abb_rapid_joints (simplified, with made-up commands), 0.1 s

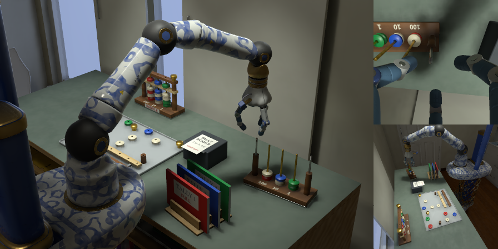R joints -6 48 -32 71 26 67 -96, 618 -121 208, 1 1 -100, 37 93 1, 54, tips 0 -35 147, 31 17 147, -31 17 147. Torso joints 571. Base. Camera -578 -988 1029, 62 61 -49, 70 -72 -1
MoveAbsJ [-5.6,48.2,-32.3,71.2,26.2,67.3,-95.8], v10, fine, tool0;
g_MoveTo 54.4;
Set_thumb [0.0,-35.1,146.8];
Set_index [30.7,17.4,146.8];
Set_middle [-30.5,17.4,146.9];
Set_torso [571.5];
Set_base [0.0,0.0,0.0];

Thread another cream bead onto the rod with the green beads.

MoveAbsJ [-14.2,45.6,-33.1,78.4,26.4,63.5,-90.7], v400, fine, tool0;
g_MoveTo 54.8;
Set_thumb [0.0,-35.2,146.7];
Set_index [31.0,17.1,146.7];
Set_middle [-30.6,17.6,146.8];
Set_torso [570.4];
Set_base [0.0,0.1,0.0];
